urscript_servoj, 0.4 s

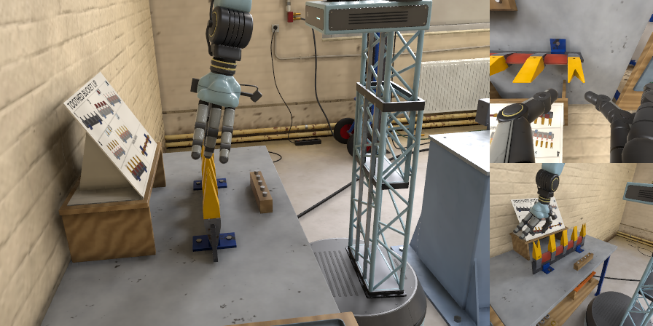R joints -46 51 9 109 -61 17 16, 503 505 310, 24 6 -97, -6 100 5, 49, tips 0 -37 176, 30 124 157, 0 35 178, -30 122 159. Torso joints 830. Camera 425 1503 660, -1 -93 -37, -100 2 -4
servoj([-0.7945, 0.8877, 0.1485, 1.9021, -1.0702, 0.2990, 0.2768])
rq_move(173)
set_thumb([0.000, -0.037, 0.176])
set_index([0.030, 0.124, 0.157])
set_middle([0.000, 0.035, 0.178])
set_ring([-0.030, 0.122, 0.159])
set_torso([0.830])

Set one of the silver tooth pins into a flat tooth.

servoj([-0.6623, 0.8011, 0.0888, 2.1073, -1.0818, -0.0239, 0.3336])
rq_move(211)
set_thumb([0.000, -0.024, 0.174])
set_index([0.030, 0.122, 0.159])
set_middle([0.000, 0.018, 0.175])
set_ring([-0.030, 0.123, 0.158])
